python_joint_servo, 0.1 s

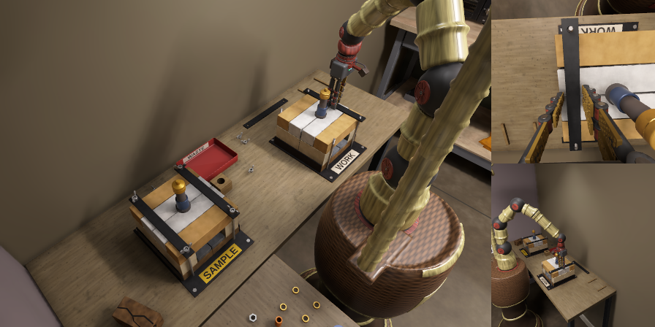R joints 35 2 36 97 1 44 -40, 448 -283 175, 1 1 -100, -7 100 1, 36. Torso joints 276. Base. Camera -110 685 981, 50 -45 -74, -67 -74 0
arm.servo_j([0.606, 0.042, 0.626, 1.698, 0.024, 0.768, -0.694])
arm.gripper.move(0.036)
torso.move(0.276)
base.move(0.000, 0.000, 0.000)

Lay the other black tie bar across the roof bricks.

arm.gripper.move(0.042)
base.move(0.000, 0.000, 0.001)
